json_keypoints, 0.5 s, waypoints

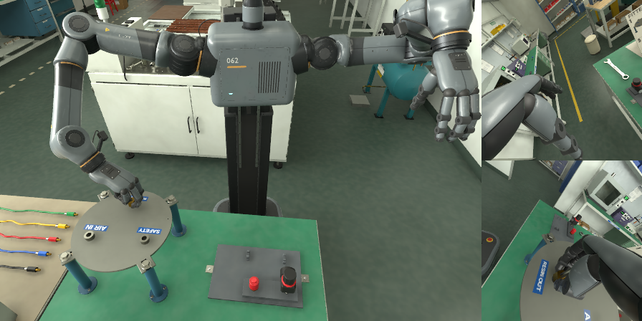R 424 -378 185, -1 1 -100, 40 92 0, 14, tips 13 31 123, 25 60 124, 6 63 125, -14 43 57. L 498 340 471, 0 0 -100, -100 0 0, 96, tips 17 13 122, 29 -106 123, 6 -107 125, -18 -107 121. Base. Camera 989 -85 802, -76 3 -65, 5 100 -1
{"right": {"points": [425.2, -379.0, 304.5, 417.6, -393.5, 184.5, 431.2, -362.7, 184.6], "thumb": [12.9, 31.3, 123.1], "index": [24.7, 59.8, 123.5], "middle": [5.6, 63.3, 124.9], "ring": [-13.6, 42.9, 56.6]}, "left": {"points": [497.7, 340.2, 591.3, 439.7, 340.1, 471.4, 555.7, 340.1, 471.3], "thumb": [16.9, 12.6, 122.0], "index": [29.1, -106.0, 123.5], "middle": [5.6, -106.9, 124.6], "ring": [-18.0, -107.0, 121.0]}, "base": [0.0, 0.0, 0.000]}

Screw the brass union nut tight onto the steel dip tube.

{"right": {"points": [426.7, -378.4, 304.3, 418.2, -384.0, 184.3, 433.9, -370.9, 184.3], "thumb": [22.1, 59.1, 112.0], "index": [23.7, 52.4, 120.4], "middle": [5.6, 44.4, 115.9], "ring": [-13.5, 43.0, 56.7]}, "left": {"points": [498.4, 340.2, 591.2, 440.4, 340.1, 471.2, 556.4, 340.1, 471.2]}}
